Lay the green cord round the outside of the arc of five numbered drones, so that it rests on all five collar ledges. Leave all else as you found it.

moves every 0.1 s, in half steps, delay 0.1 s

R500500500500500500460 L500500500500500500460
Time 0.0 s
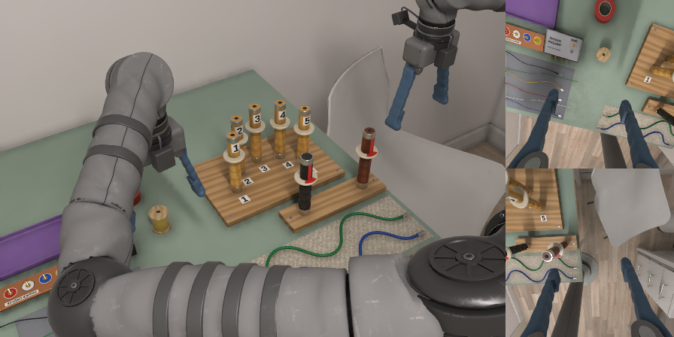C543 R573666465500600500581500559124e656607461 L452676412500600500581500559124e452626330

R498500495500496500460 L508500497500504500460
R495500484500490500460 L522500496500512500460
R488504467500474500500 L551502488500528500500
R483508446500458500460 L581506483500544500500
R477520432500442500460 L602514477500560500460
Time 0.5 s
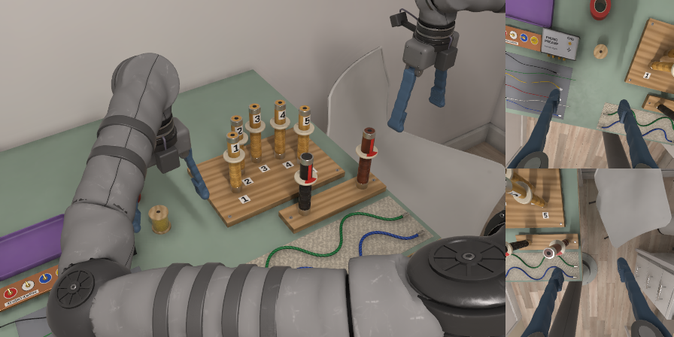C543 R572666463500600500577500564098e656607461 L456676411500600500584500554108e452627329

R474532421500432500460 L615524474498572499460
R472550420500424500460 L616538472498582499462
R473568423500418500460e462574496 L615550474499588497500e513552505
R477588432500416500481e464594490 L602564477499592497500e518564505
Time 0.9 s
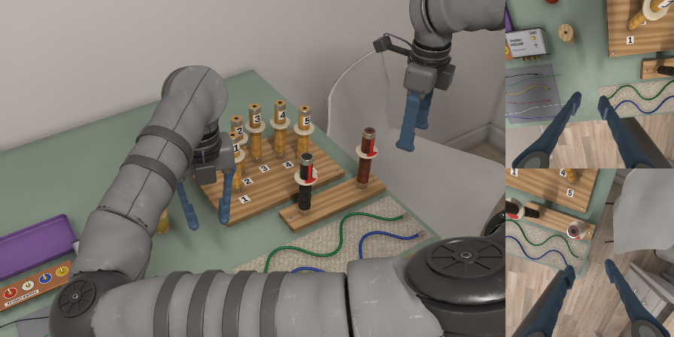C543 R567673449500600500543500590044e649615461 L477681407499600500599501511030e453632328

R479604440498416499500e470610484 L589574481499590497500e525574504
R486608454500424500500 L569578484500582500500
R489604465500434500500 L551576488500572500500
R493586478499450502500 L531560492500554500500
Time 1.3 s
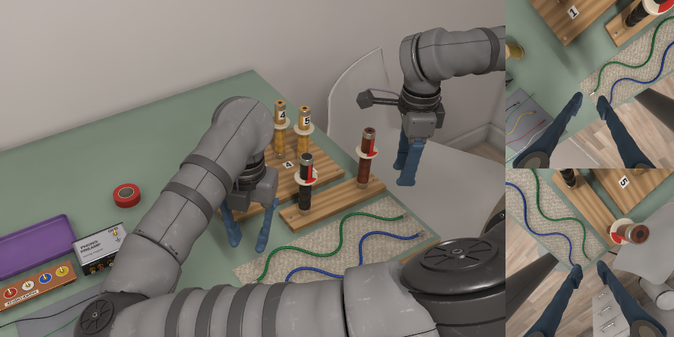C543 R564690439500600500496500600030e645633458 L491693403500600500591500460030e457644329

R496562487499466502500 L518544496500536500500
R498536495500482500500 L508526497500520500500
R499516497502492501500
hold
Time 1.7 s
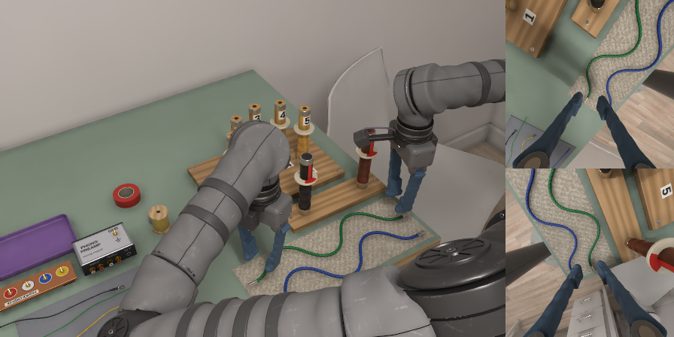C543 R563700437500600499476501597030e644640456 L494700402500600500581500441030e459648328

hold
hold
R502524501500502500494 L500524500500502500494
R504548502500502500490 L501548498500502500490
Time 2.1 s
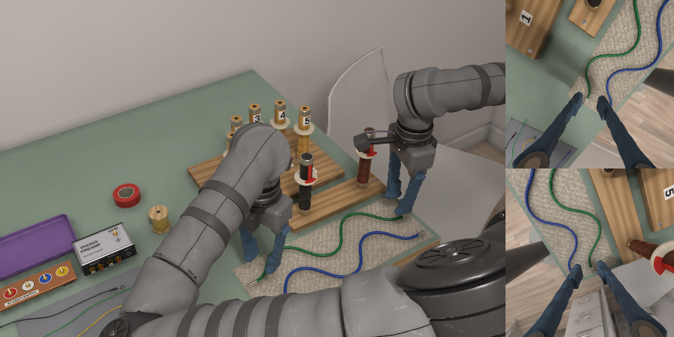C543 R563701437500600500475500597030e644641456 L495701402500600500580500440030e459649328

R504562500e507548481 L501562498e521542486
R502558501 L498556499
R501542498 L498542499
R500528500500500500494 L500528500
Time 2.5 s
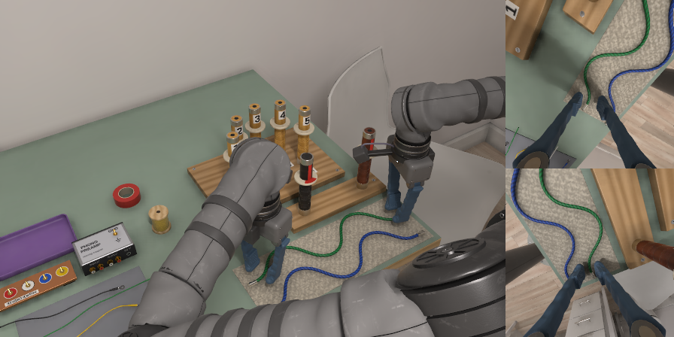C543 R564709437500600500476500597020e645647453 L495709402500600500580500440030e462654326

R500514500 L500516500
R500508500500500500486 L500510500500502500490
L500510500500502500480
hold
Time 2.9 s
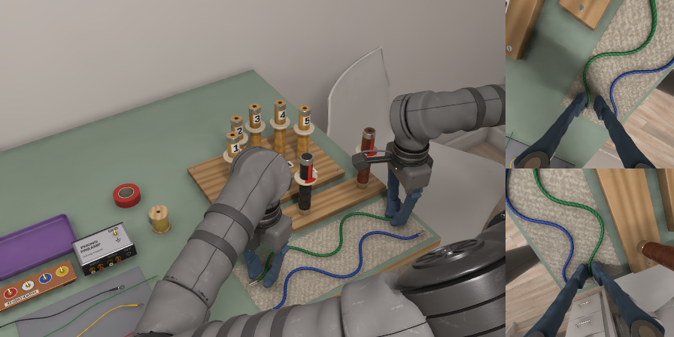C543 R564712437500600500476500597003e646649452 L495712402500600500579500439010e463656325

hold
hold
hold
R500494500 L500494500
R502478501 L498478499500502500500
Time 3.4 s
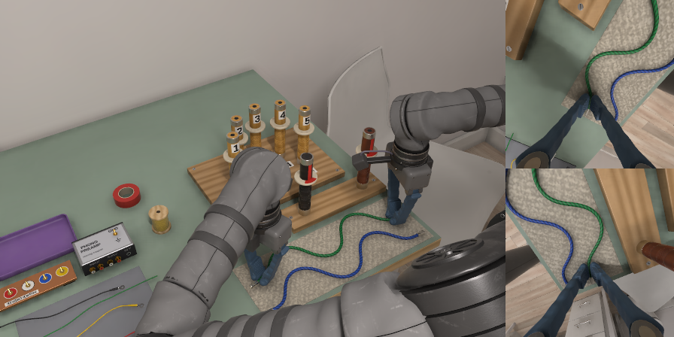C543 R564712437500600500476500597003e646649452 L494712402500600500579500439003e463656325

R505452503500496500500 L495452497500508500500
R512426506500492500500 L488426494500516500500
R523400512500484500500 L477400488498530499500e469442500
R532380517498478499500 L468380483498544499500e467430494
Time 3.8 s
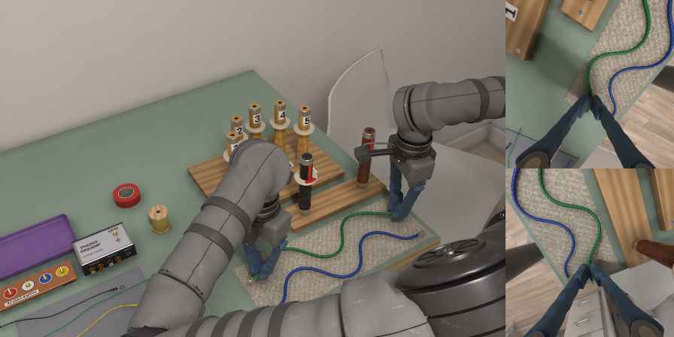C543 R565704438500600500473500596003e647641455 L493704401499600501576501434003e459650326

R538366522498472499500 L460366481498552499500e465422493
R535360527498472499500 L455360486498554499500e468416497
R517364541498476499500 L452362509499542497500
R492370559497484501500e497416514 L450372535499530497500
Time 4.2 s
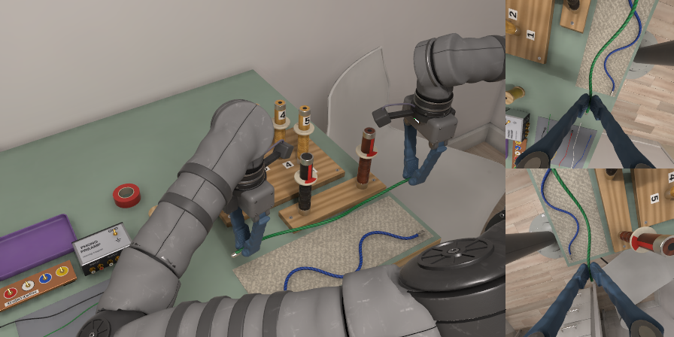C543 R570684441499600500461499592003e652630459 L488684399500600501556501417003e455640324

R464396583496490503500e475440509 L445396571500516496500e490428558
R444422604497494505500e457466505 L438424594503506495500
R432456618497494505500e444490500 L431456611504502493500
R426480629497494505500e432508496 L430480617505500494500
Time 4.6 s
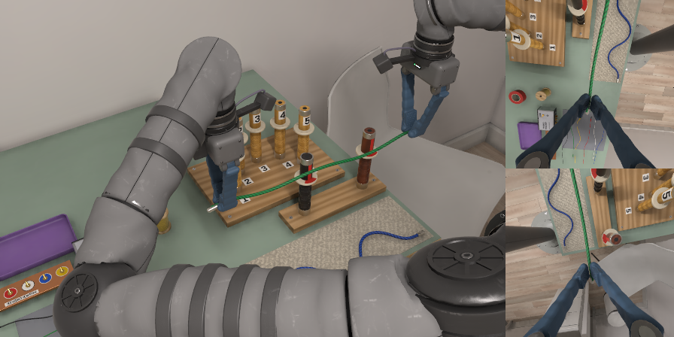C543 R565664456497600498453500588003e647618461 L477664411503600501545499411003e453626336

R425496630499494506500e421518492 L429496619505500494500e528496589
R425502632498494508500 L428500621506498497500
R423502631500494509500 L427502620506498497500
R422502633502494510500 L427500622508498497500
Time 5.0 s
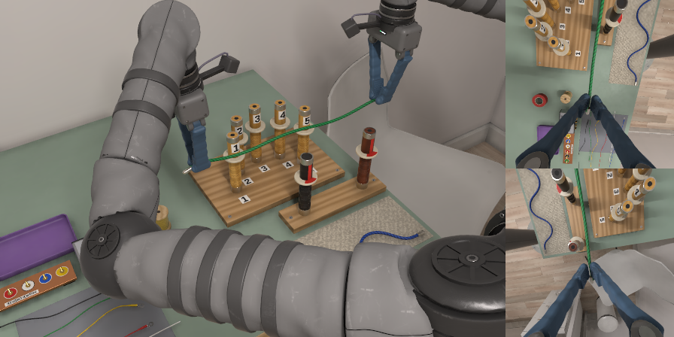C543 R554662475495600495450501587003e636619460 L466662428508600502545498411003e457626349

R422504633509496514500 L427502622512498499500
R425508632517498520500 L428508621515498501500
R430518621526500525500 L433520612522496505500
R440528606532502526500 L440532597525496508500
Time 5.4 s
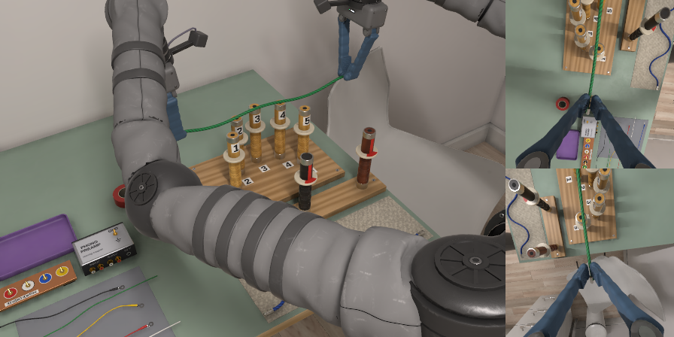C543 R541663498488599495448497585003e616618455 L454662449511599507545501411003e468623368

R458534577527502521500 L457538570521496511500
R473534547519502515500 L472536542515498510500
R488524523 L487528520510498507500
R495514509507500504500 L492516507
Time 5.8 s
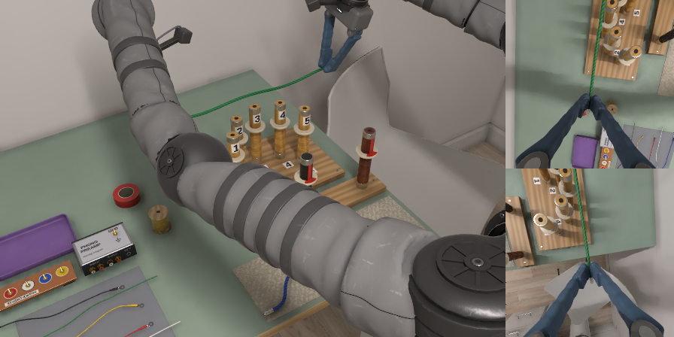C543 R533667512476597508449480584003e611619453 L447667463508598517546512412003e475622377

R498504504
hold
hold
hold
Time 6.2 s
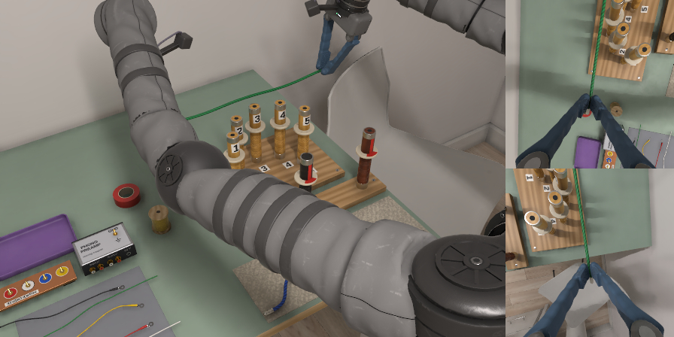C543 R532669513475596511450477583003e612621453 L446669464506598520547515413003e474624376

hold
hold
hold
R502510501 L500510500
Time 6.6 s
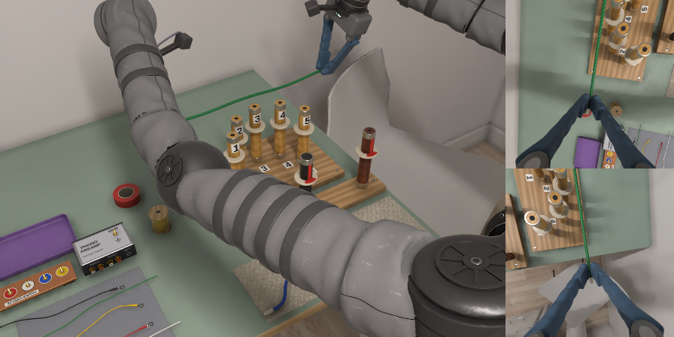C543 R532669513475596511450477583003e612621453 L446669464506598520547515413003e474624376

R502522501 L500522500
R505540498498500499500 L500542496498500499500
R507554495496500498500 L500554491
R508560493 L501560489498502499500
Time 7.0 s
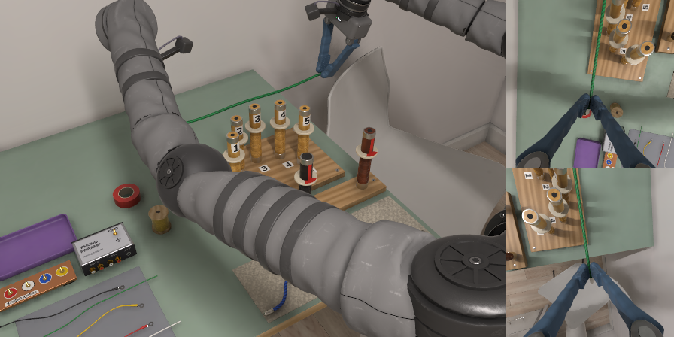C543 R532672513475596511450477583003e612622453 L446672463506598520547515413003e474626376

R507558495 L503558490498500499500
R506550497499500497500 L502548492498500499500
R507538495 L502538492
R512522486493506496500 L507520483495496497500
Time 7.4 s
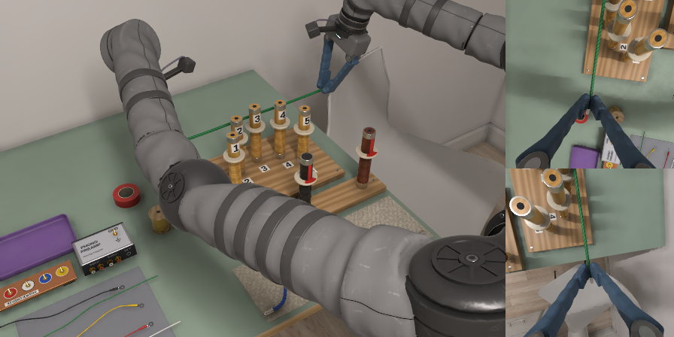C543 R533682512475596509449479584003e613627452 L446682462507598518547513413003e474631374

R518508473488512494500 L513508471490490493500
R528496451478522491500 L529498452489478487500
R532492429473530491500 L545492435488468485500
R531492410476540494500e557522516 L561492426490456488500
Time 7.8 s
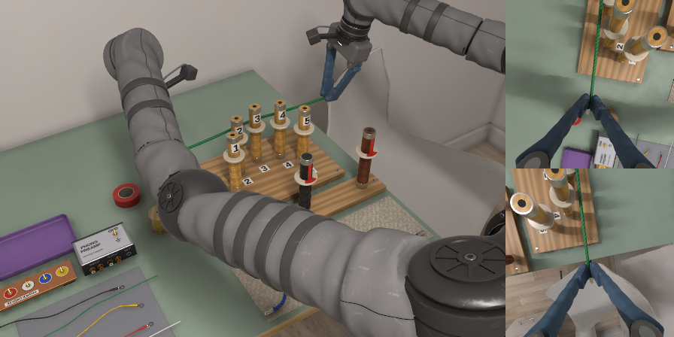C543 R535685508478598505454485588003e614629452 L449685458509598515551508415003e473634371

R527496401482548495500 L574494428496450491500e461548410
R516498396488554496500 L585498436496444495500e466540417
R504498392493560496500 L592498444496440498500
R489500395495564493500 L596500458493436501500
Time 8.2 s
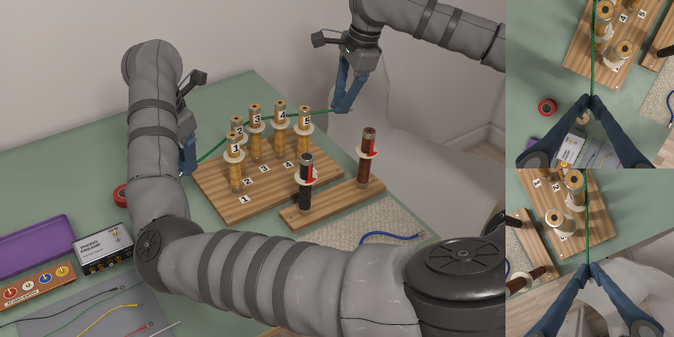C543 R540684490481598501483496598003e627635455 L462684445509598516576504436002e465643354

R478502403497568489500 L594502470490432502500
R472506420494570486500 L582506486487430500500
R468506440494572486500 L567506497485428499500
R468504458491572486500 L553506507483428498500
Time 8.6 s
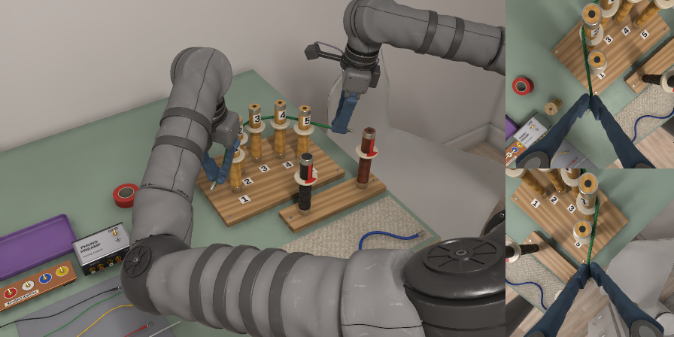C543 R536684474488599505523497597003e623632455 L477684441501599513595503470002e464641354

R465502468490572488500 L545504514486428497500
R466500475489570490500 L537502519486430497500e519472550
R466502482491566491500 L532500521488434496500e521476547
R474500489494552495500 L522500518490446497500
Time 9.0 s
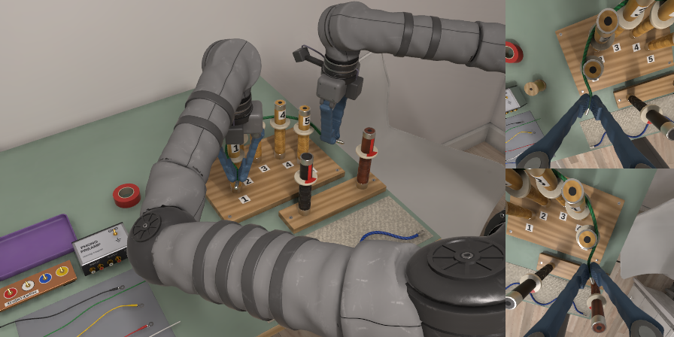C543 R530685469497600503561500579003e612626452 L485685443499600504599501513002e467636362

R481500493495538497500 L516498513495462497500
L508500506496480498500
hold
R500502500500502500500
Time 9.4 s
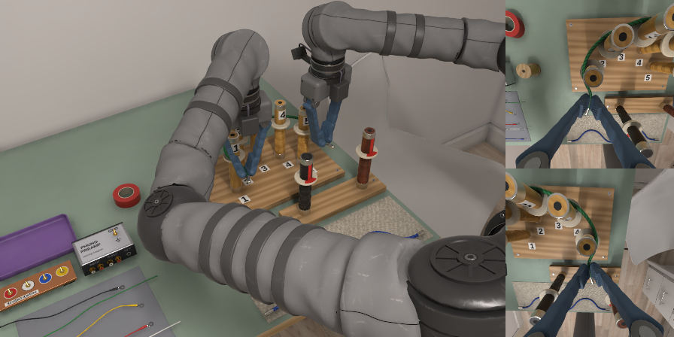C543 R527684468500600500576500565003e609625451 L487685445500600500594500533002e468634365

hold
hold
hold
R500500500
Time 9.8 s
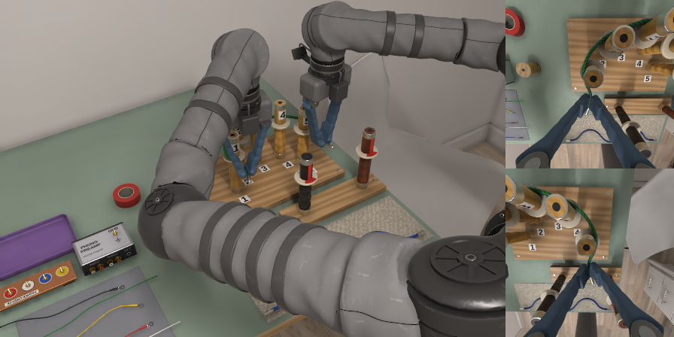C543 R527685468500600500577500564002e609625451 L487685445500600500594500534002e468633365

R500500500500500500519 L500500500500500500520
hold
hold
hold
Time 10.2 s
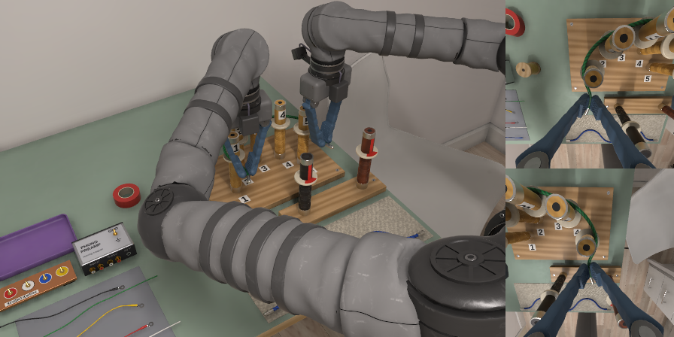C543 R527685468500600500577500564002e609625451 L487685445500600500594500534020e468633365

hold
hold
R500498500500500500506 L500498500500500500506
R500488500 L500488500
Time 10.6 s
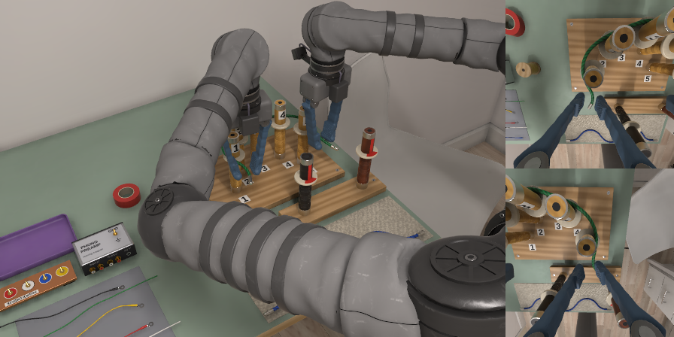C543 R527685468500600500577500564022e609625451 L487685445500600500594500534022e468633365

R500474500500500500508 L500474500500500500508
R500448500 L500448500
R500424500500500500508 L500426500500500500508
R499406502 L500406500
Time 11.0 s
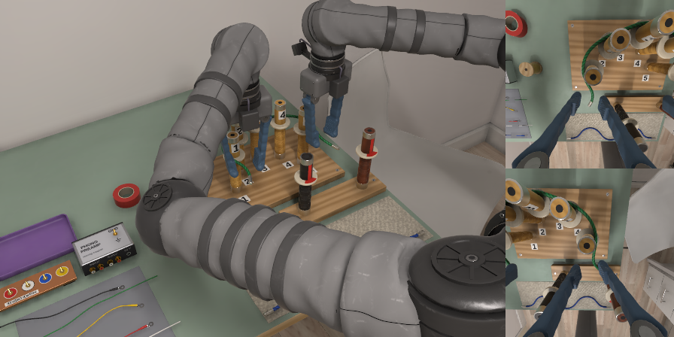C543 R527681468500600500577500564036e609622451 L487681445500600500594500534036e468631366

R500404500500500500506 L500404500500500500506
R500418500 L500418500e496448507
R500440500 L500440500
R500466500 L500466500
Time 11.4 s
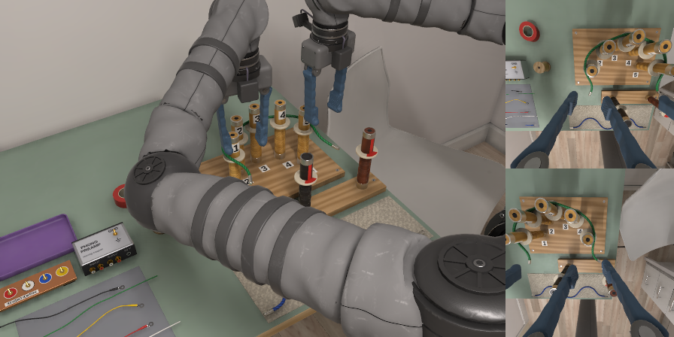C543 R527665468499600500577500564050e609612452 L487665445500600500594500534050e466620367

hold
hold
hold
hold
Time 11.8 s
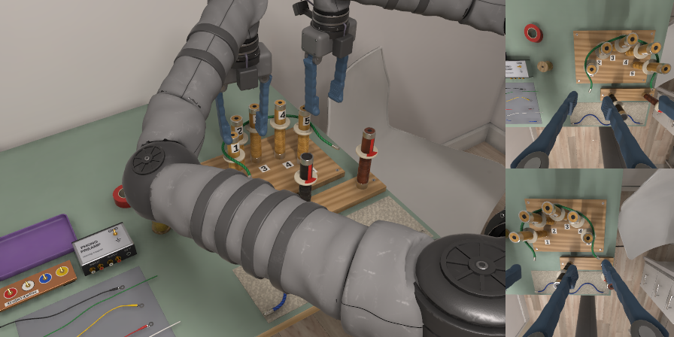C543 R527661468500600500577500564050e608609452 L487661445500600500594500534050e466617368

hold
hold
hold
hold
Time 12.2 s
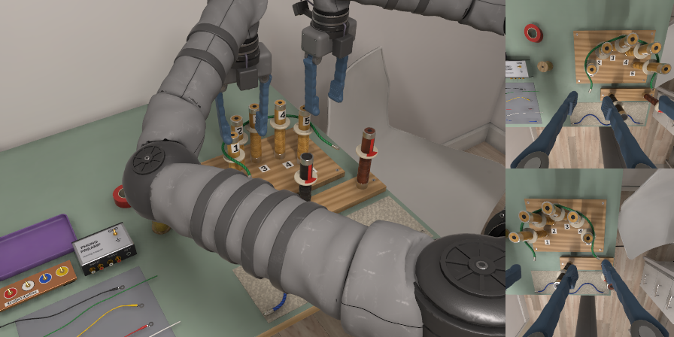C543 R527661468500600500577500564050e608609452 L487661445500600500594500534050e466617368

hold
hold
hold
hold
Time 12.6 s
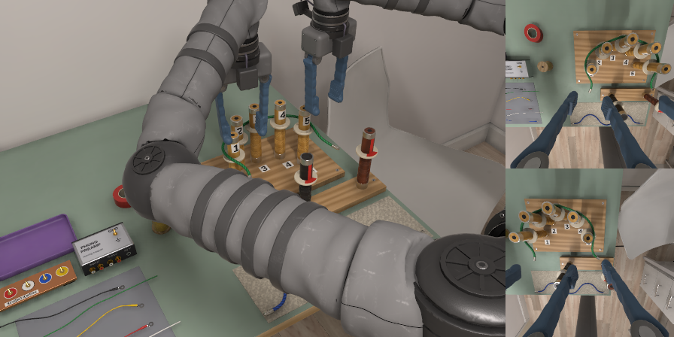C543 R527661468500600500577500564050e608609452 L487661445500600500594500534050e466617368

done
